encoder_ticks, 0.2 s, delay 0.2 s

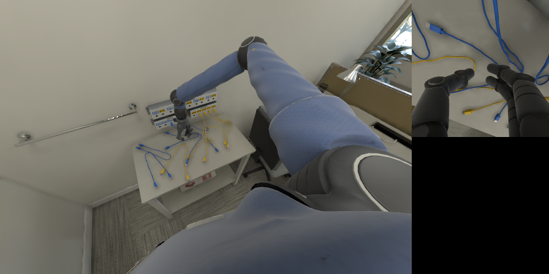R joints 91 29 -125 90 -55 1 -146, 789 -196 85, 0 1 -100, 45 -89 -1, 25, tips 0 -24 177, 15 23 178, -15 23 178. Torso joints 880. Base. Head -27 51. Camera 126 -40 910, 56 -28 -78, -45 -89 0
3080,2378,623,3069,1425,2056,385,25,0,-24,177,15,23,178,-15,23,178,880,0,0,2048,1742,2628

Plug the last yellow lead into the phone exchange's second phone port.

3082,2377,624,3068,1420,2061,384,25,0,-24,177,15,23,178,-15,23,178,880,0,0,2048,1742,2628
